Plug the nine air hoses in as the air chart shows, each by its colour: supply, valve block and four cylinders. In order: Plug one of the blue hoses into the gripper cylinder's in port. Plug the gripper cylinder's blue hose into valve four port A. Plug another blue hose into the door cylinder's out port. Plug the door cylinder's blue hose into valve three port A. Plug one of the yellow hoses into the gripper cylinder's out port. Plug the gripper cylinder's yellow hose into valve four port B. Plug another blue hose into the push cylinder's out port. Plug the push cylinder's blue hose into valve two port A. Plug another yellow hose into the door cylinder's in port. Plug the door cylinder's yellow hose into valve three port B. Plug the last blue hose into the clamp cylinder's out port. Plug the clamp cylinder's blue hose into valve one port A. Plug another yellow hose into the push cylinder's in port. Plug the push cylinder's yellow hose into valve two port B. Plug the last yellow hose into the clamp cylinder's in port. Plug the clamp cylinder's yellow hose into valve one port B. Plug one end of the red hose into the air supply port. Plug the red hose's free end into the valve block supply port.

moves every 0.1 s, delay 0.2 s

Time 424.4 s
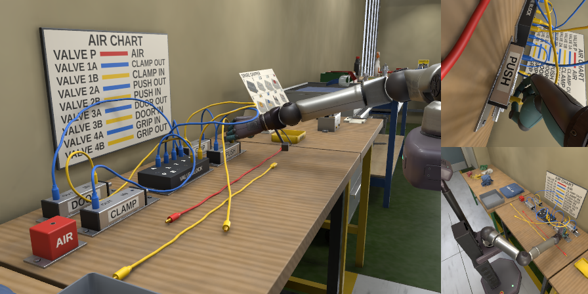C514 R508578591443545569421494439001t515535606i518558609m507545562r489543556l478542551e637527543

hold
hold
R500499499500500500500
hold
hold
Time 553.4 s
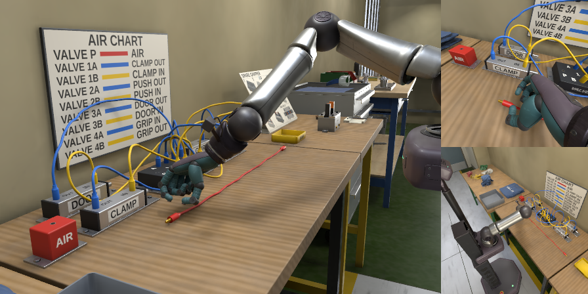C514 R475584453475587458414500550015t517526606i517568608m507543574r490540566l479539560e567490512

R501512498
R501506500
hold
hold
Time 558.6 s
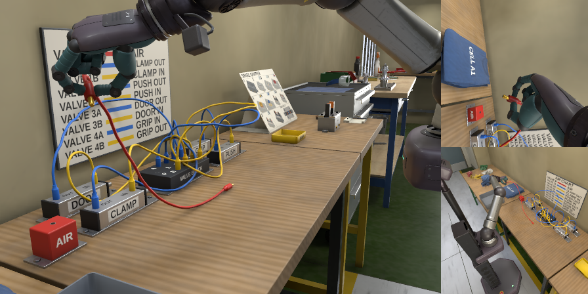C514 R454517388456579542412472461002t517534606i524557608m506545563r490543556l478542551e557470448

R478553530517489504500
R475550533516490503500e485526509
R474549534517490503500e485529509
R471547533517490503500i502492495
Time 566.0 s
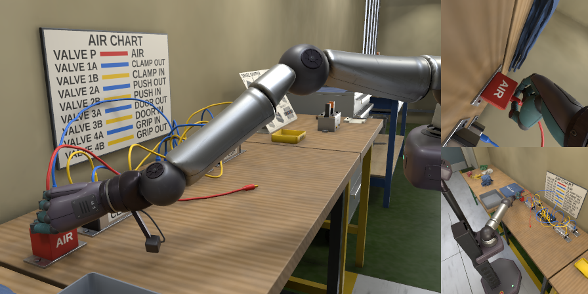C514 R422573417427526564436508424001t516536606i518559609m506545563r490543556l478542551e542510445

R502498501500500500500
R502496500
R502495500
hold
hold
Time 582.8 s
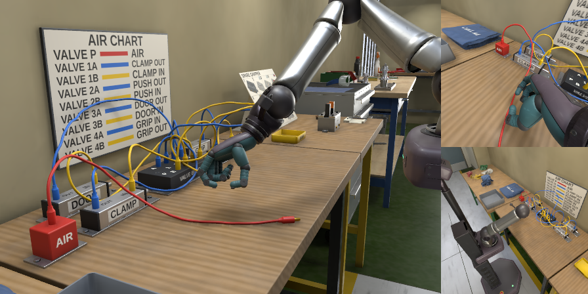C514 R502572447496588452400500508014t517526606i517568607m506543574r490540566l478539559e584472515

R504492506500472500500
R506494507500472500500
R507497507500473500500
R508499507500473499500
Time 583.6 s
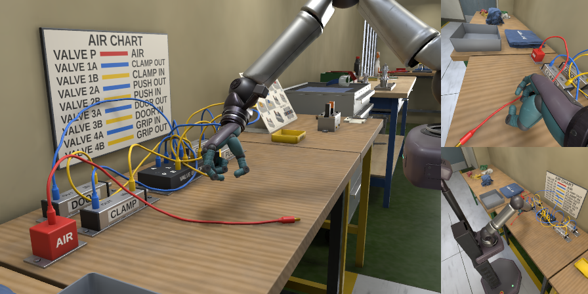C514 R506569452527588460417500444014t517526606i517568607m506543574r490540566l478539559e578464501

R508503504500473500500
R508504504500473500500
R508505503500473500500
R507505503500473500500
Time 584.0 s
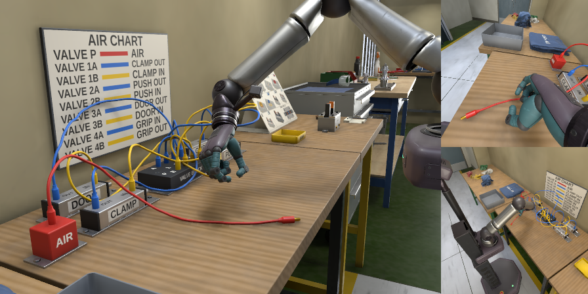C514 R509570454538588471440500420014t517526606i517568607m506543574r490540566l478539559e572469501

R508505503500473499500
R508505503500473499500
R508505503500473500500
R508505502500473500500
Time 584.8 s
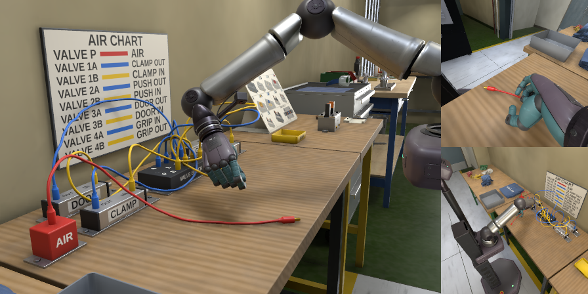C514 R515574457548588501502500400014t517526606i517568607m506543574r490540566l478539559e560482495

R510505503500473500500
R510505503501473500500
R510505503501473500500
R510505502501473500500
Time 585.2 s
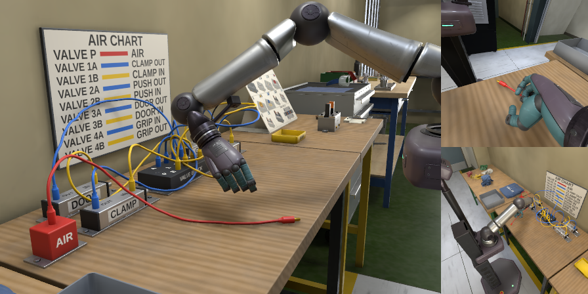C514 R517577458545588516534500406014t517526606i517568607m506543574r490540566l478539559e555486490

R510505503500474500500
R509504503500476499500
R507503502500480500500
R506502502500485500500
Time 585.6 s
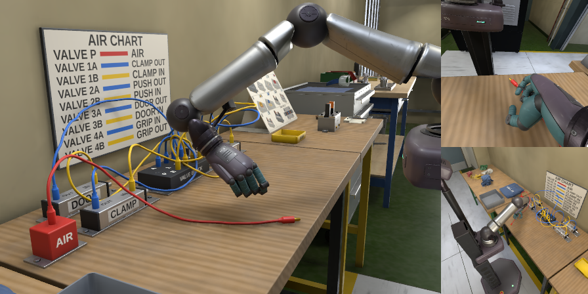C514 R520579460537588530563500422014t517526606i517568607m506543574r490540566l478539559e552487484

R504501501500491500500
hold
hold
hold
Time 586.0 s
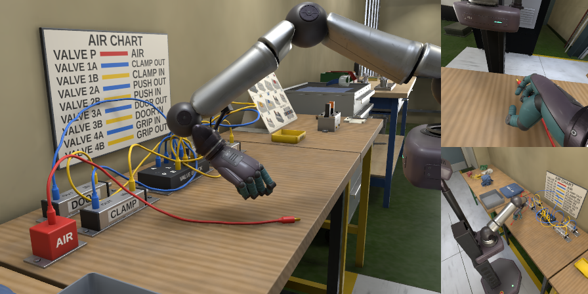C514 R521580461532588536575500434014t517526606i517568607m506543574r490540566l478539559e551487481

R503499498500505500500
R505499495500509500500
R507499492500515500500
R509499489500519500500
R509499488500523501500e508491510
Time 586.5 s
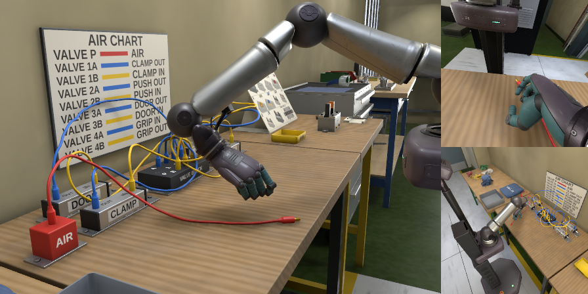C514 R522580460534588535572500431014t517526606i517568607m506543574r490540566l478539559e551487481

R510500487500524500500
R510499487500524500500
R511499487500523500500
R511499487500523501500
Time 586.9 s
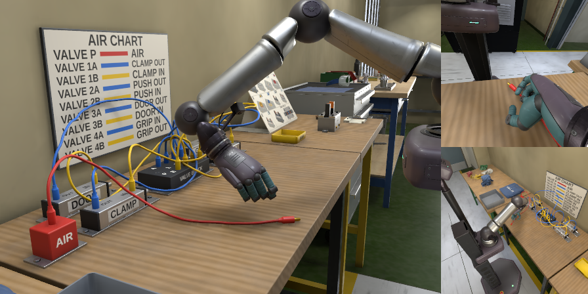C514 R525580455541587526552500415014t517526606i517568607m506543574r490540566l478539559e554484485

R511499487500523501500
R510499488500522500500
R509499490499519500500
R507500492499515500500
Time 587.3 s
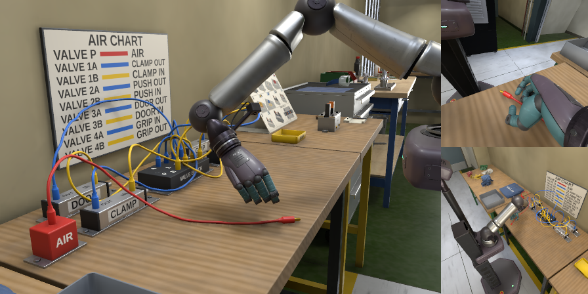C514 R529580450546587514527501404014t517526606i517568607m506543574r490540566l478539559e558479489

R505499495499511500500
R504499497500506500500
hold
hold
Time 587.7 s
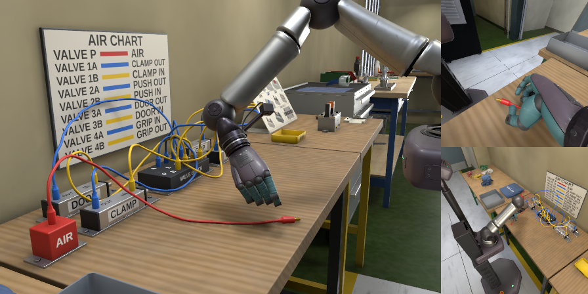C514 R531580446549587503506500400014t517526606i517568607m506543574r490540566l478539559e562476493

hold
R505505500
R509510499500498501500
R514517498499497501500
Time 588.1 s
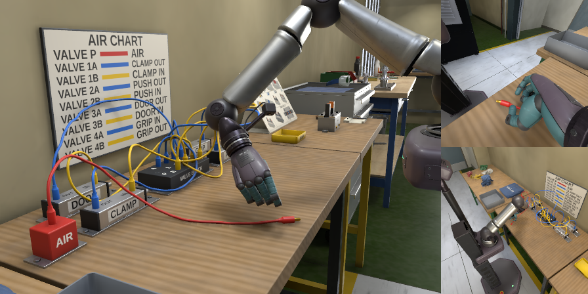C514 R531580446549587503505500400014t517526606i517568607m506543574r490540566l478539559e562476493

R515521498499497501500
R513522498
R509520499500499500500
R505515499
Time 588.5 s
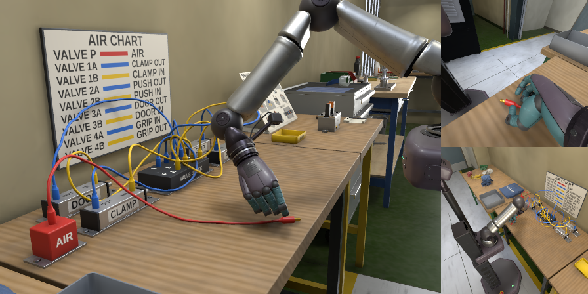C514 R535586445548588503508500400014t517526606i517568607m506543574r490540566l478539559e561478494

R503511500
hold
hold
R501500500
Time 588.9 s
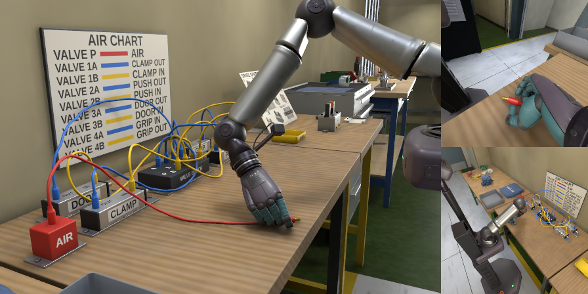C514 R537591445548588504508500400014t517526606i517568607m506543574r490540566l478539559e560481494

hold
hold
hold
hold
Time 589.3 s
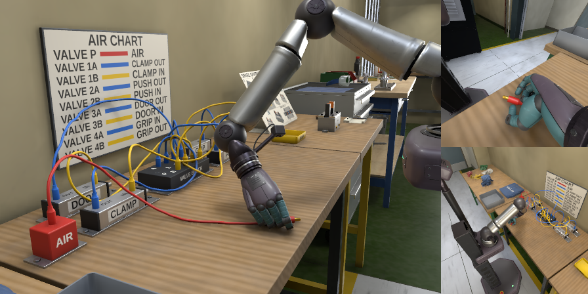C514 R537592445548588504508500400014t517526606i517568607m506543574r490540566l478539559e559482494

hold
Rt500505500i500495500
hold
Ri501495500
Rt500502500i501495500
Ri501495500
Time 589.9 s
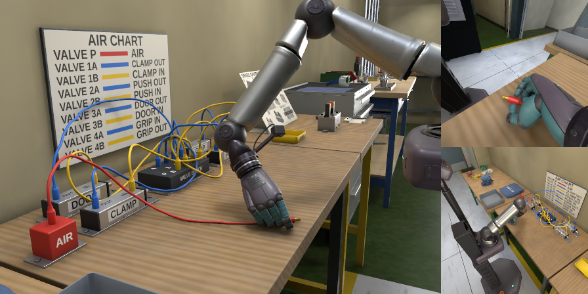C514 R537592445548588504508500400008t517530606i518564608m506543574r490540566l478539559e559482494

Rt500502500i500495500
Ri500495500
Rt501505497i501495497m500500499r500500499l501500499
Rt501511494i502490493m500500497r500500497l501500497
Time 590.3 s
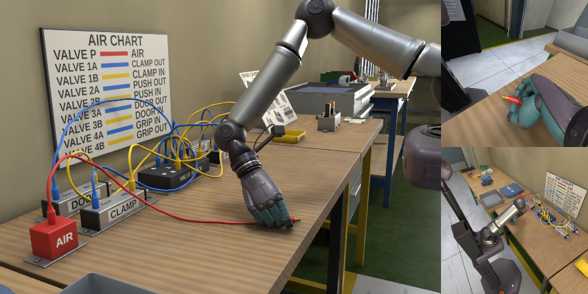C514 R537592445548588504508500400004t517532607i518559608m506543574r490540566l478539559e559482494

Rt502516491i503486490
Rm500500497r500500497l501500497
Rt501516492i503484491m500500497r500500497
Rm500500497r500500497l500500498
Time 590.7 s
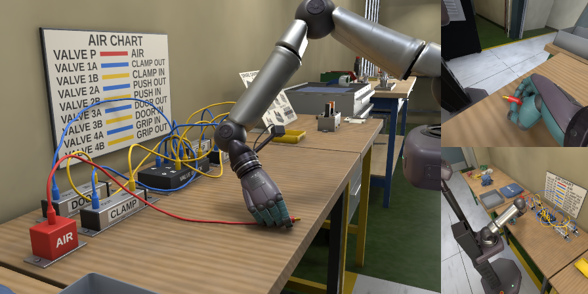C514 R537592445548588504508500400002t518534605i519558607m507543571r490540563l479539557e559482494

Rm500500497r500500497l500500498
R501493501
R500481501t502516491m500500497r500501497l500501498
R495468504501501502500
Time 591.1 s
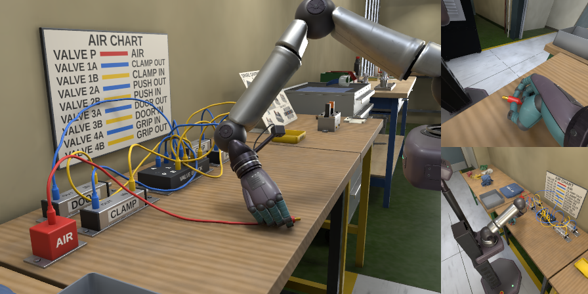C514 R537591445548588504508500400002t517534606i519557608m507543567r490540560l479539554e559482494

R488459508503503506500m500500497l500501498
R480458512505505511500m500501498r500501498
R474462515506507515500
R471468517507509518500
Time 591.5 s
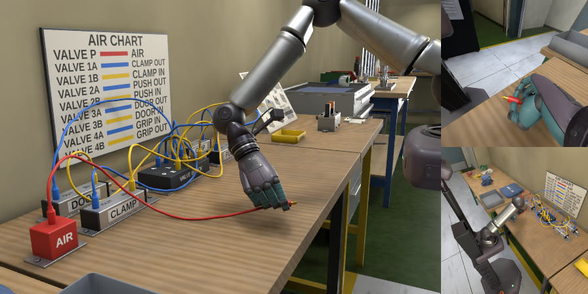C514 R534581446544589505506502400002t517534606i519557608m507544564r490541557l479541552e563475494

R469471518508510520500m500501499r499502499l500501499
R469473519509510520500
R468473518509509520500
R468475519509509520500
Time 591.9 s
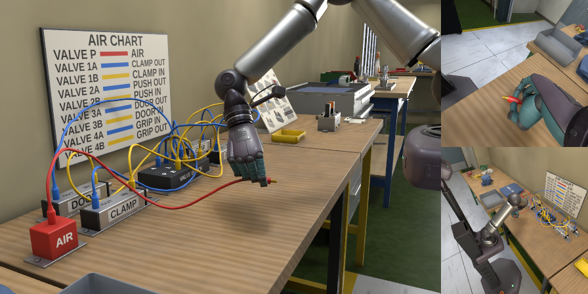C514 R522570452525596509494511401002t517534606i519557608m507545563r490542556l478541551e573463492

R468477520509509520500
R467482523508510520500
R467487525508510521500
R467494528509510521500
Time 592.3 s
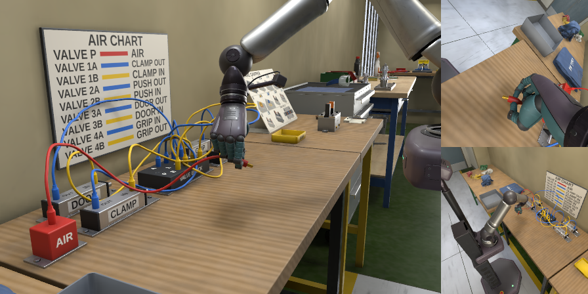C514 R508561461500598520477520405003t517534606i519557608m507545562r490543556l478542551e582453489

R468500529509509521500
R468504530509509520500
R468506530509509520500
R469506530509510520500
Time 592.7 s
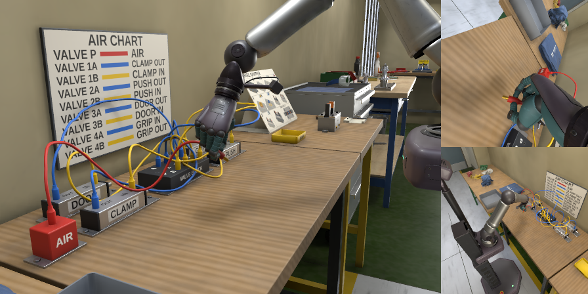C514 R497560470482594530462522410003t517534606i519557608m507545562r490543556l478542551e584452489

R469507530509510521500
R469507530509510521500
R469508530509509521500
R468508529509509521500
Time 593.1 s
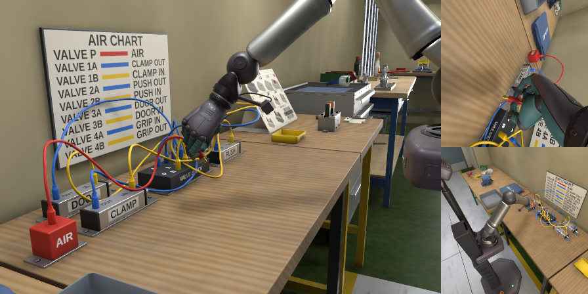C514 R484562481465583543447520418003t517534606i519557608m507545562r490543556l478542551e582454490

R468509529509509520500
R467510528509510520500e475525505
R466511527509510520500e473530506
R467512527509509520500e472534506
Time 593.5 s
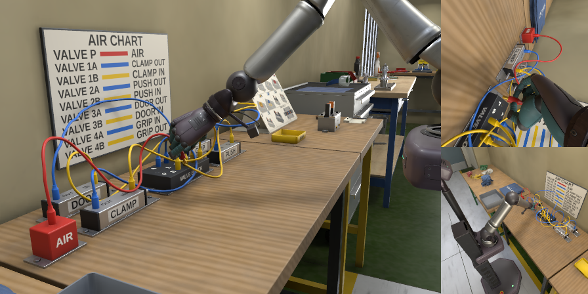C514 R472564492452568556434514426003t517534606i519557608m507545562r490543556l478542551e576459490

R470512524508508519500e473535504
R475511518506507516500e476532503
R481509513505505512500e481527502
R488506508503503507500e488519501
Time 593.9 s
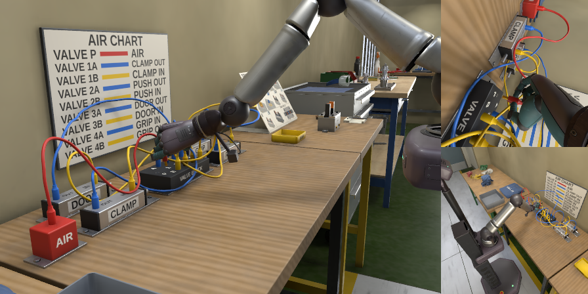C514 R460568502445550568424504435003t517534606i519557608m507545562r490543556l478542551e567469492

R495502504502502504500e493511500
hold
R501499501
Rt502517490i503483489
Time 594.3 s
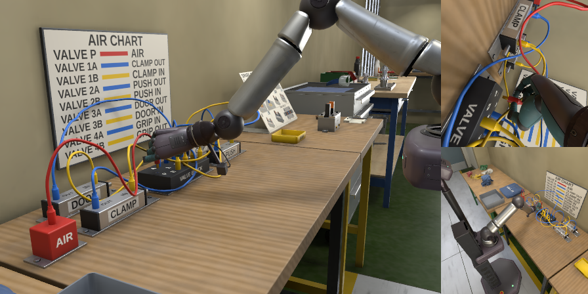C514 R456570505444542571421500439003t517534606i519557608m507545562r490543556l478542551e562476493

hold
hold
hold
hold
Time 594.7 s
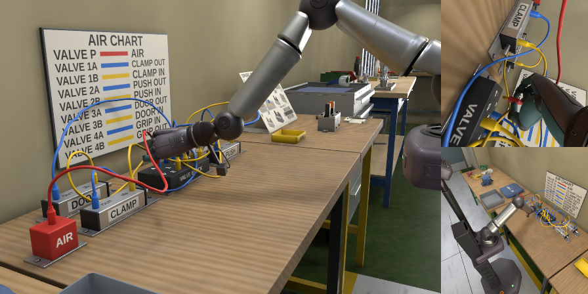C514 R456570505444542572421500439002t517534606i518557608m507545562r490543556l478542550e562477493

hold
hold
hold
hold
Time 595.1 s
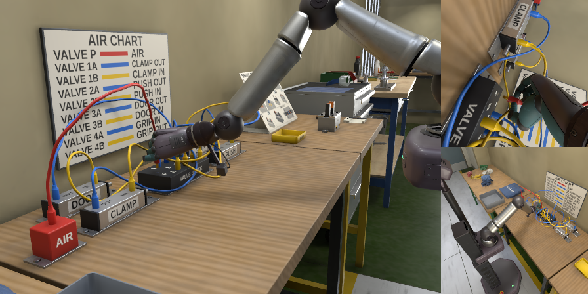C514 R456570505444542572421500439002t517534606i518557608m507545562r490543556l478542550e562477493

hold
hold
hold
hold
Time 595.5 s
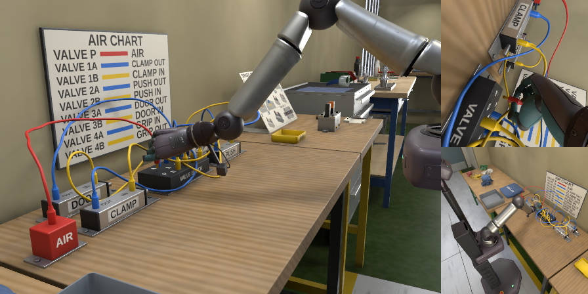C514 R456570505444542572421500439002t517534606i518557608m507545562r490543556l478542550e562477493

hold
hold
hold
hold
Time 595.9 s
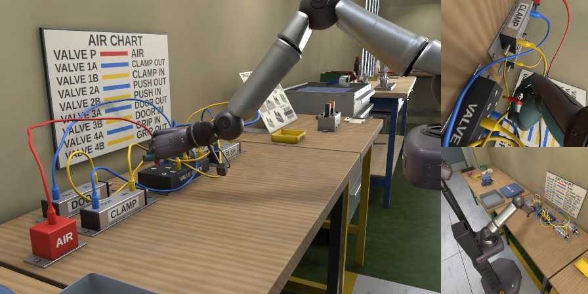C514 R456570505444542572421500439002t517534606i518557608m507545562r490543556l478542550e562477493

hold
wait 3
R501502500499500500500
R501504500498500499500
R500505500497500499500
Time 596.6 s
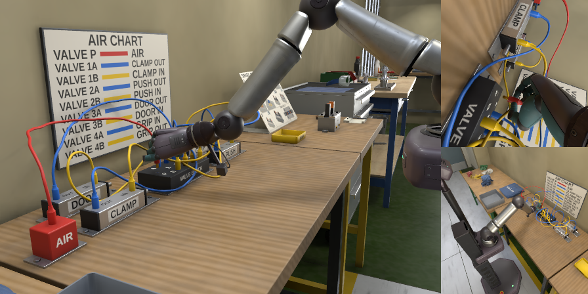C514 R456570505444542572421500439002t517534606i518557608m507545562r490543556l478542550e562477493

R500505500497500499500
R501505500
R502504500
R502503500
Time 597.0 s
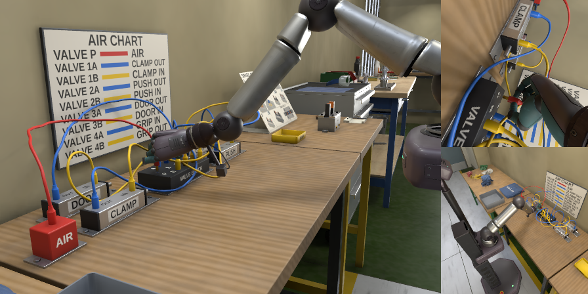C514 R455572505445545570421499439002t517534606i518557608m507545562r490543556l478542550e561478494

R501502500
R501502500
R501502500
R501502500
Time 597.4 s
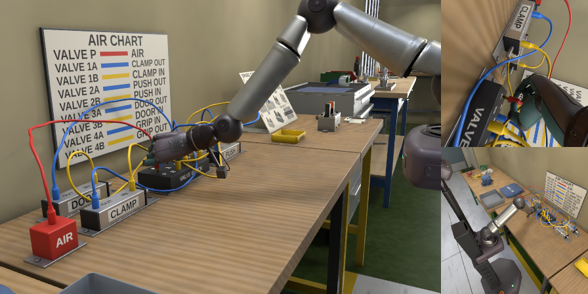C514 R455573505445546570421499439002t517534606i518557608m507545562r490543556l478542550e561479494

R501503500
R501504500
R502505501
R502506501
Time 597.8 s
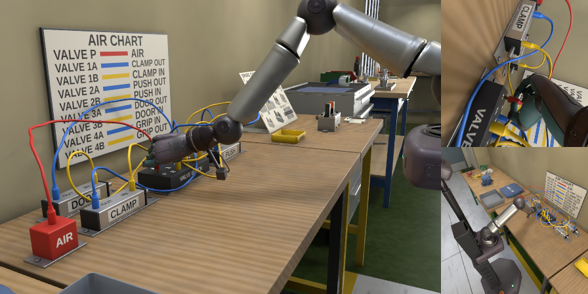C514 R455574505445545570421498439002t517534606i518557608m507545562r490543556l478542550e560480494

R501498500
R501498500
hold
hold
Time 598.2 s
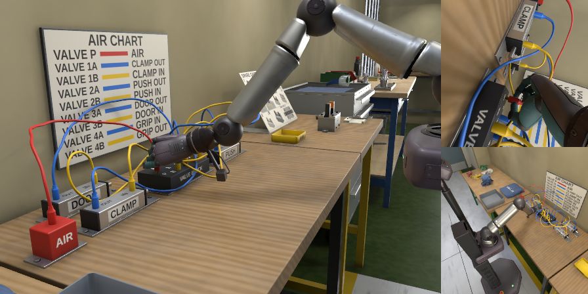C514 R455575505445546570421498439002t517534606i518557608m507545562r490543556l478542550e560480494

hold
hold
R503499501t503524484i505477483
R504502502t504526482i506475481
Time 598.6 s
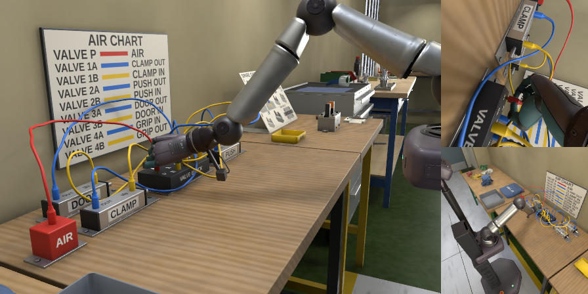C514 R455575505445546570421499439002t517534606i518557608m507545562r490543556l478542550e560480494

R505505502t504527481i506475480
R505508502500500500500
R505511502i506474479
R505514502t504526482
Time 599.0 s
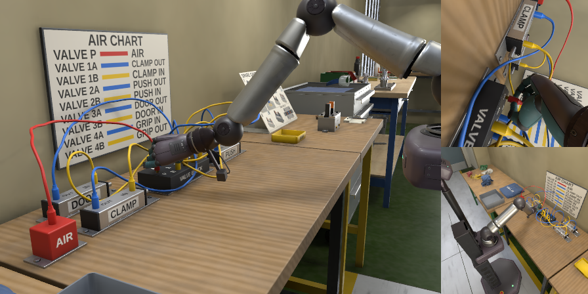C514 R456575505445545570421498439002t517535606i518558608m507545562r490543556l478542550e560480495

R505515502
R505516502
R505517502
hold
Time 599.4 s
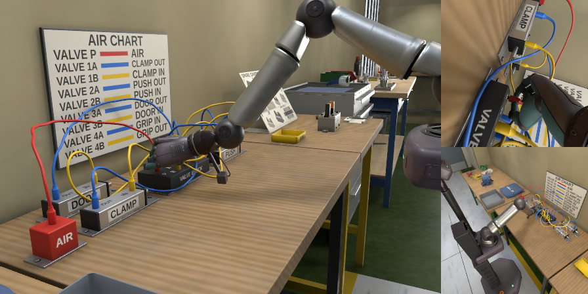C514 R456576506444544570421497439001t516536606i518558609m507545562r490543556l478542550e560482495

R504508501
R502504500
R502501500
R501498499
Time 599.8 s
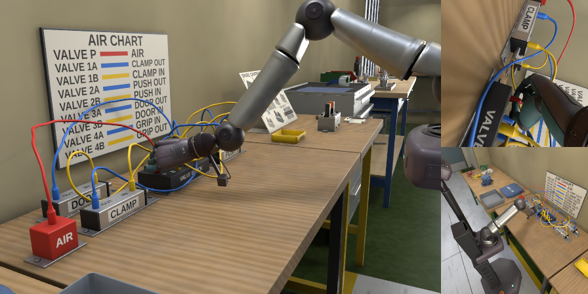C514 R456577506444544570421497439001t515536605i518559609m507545562r490543556l478542550e559483495

R501498500
hold
hold
R501497500
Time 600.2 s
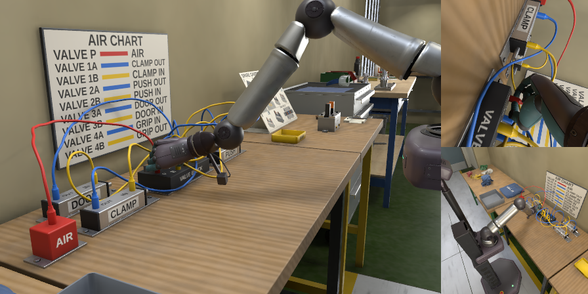C514 R456577505445545570421498439001t516536606i518558609m507545562r490543556l478542550e560482495

R501496500
hold
R501496500
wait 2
R502499500
hold
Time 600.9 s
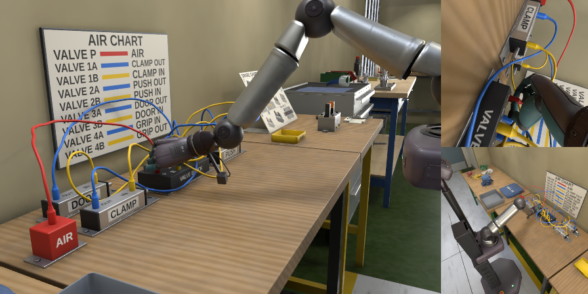C514 R456577505445545570421499439001t517535606i519558609m507545562r490543556l478542550e560481494

hold
hold
R501499500500500500500
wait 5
Rt504526481
hold
Rt503521486i505478485
Rt501509495i502490495
Rt500499500i500501500
Rt500497500i500503500
Rt500495500i499505500
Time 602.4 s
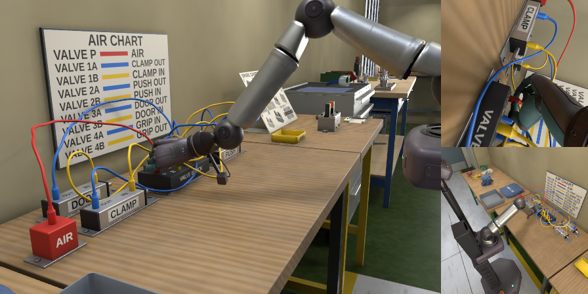C514 R456577505445545570421499439002t517535606i518558609m507545562r490543556l478542550e560481494

Rt500490501i499510499m500499505r500499502l500499501
Ri499508499m500499506r500498506l501498505
Rt500497500i499504499m500500506r500499504l500499504
Ri500500499m500500506r500497504l501499506
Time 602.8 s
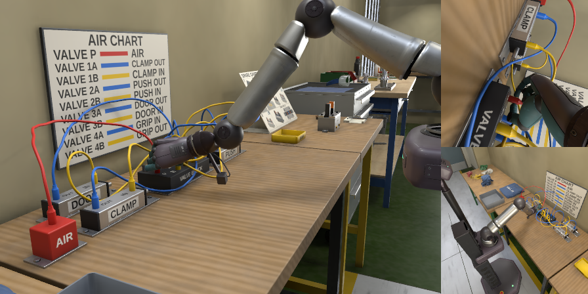C514 R456577505445545570421499439014t517527607i518567608m507544565r490542557l478541551e560481494

Rt501502499i500499500m500499505r500498504
R502499500m500499504l501499504
R507494494l500500502
R514488485r500500502
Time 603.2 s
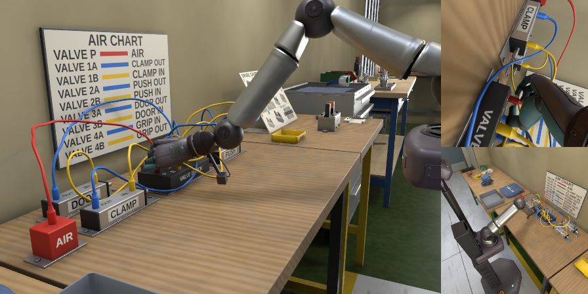C514 R456577505445545570421499439015t517526606i517568607m507544572r490539562l479539557e560481494

R525480476r500501502
R534476470
R538474470
R536475474e518468487
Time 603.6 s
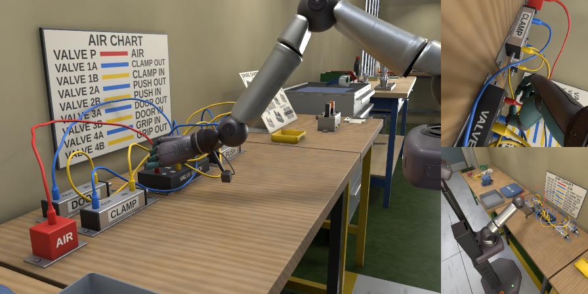C514 R460574501445545570421498439014t518527606i517568608m507543574r490540565l478539559e561476492

R525482483
hold
hold
hold
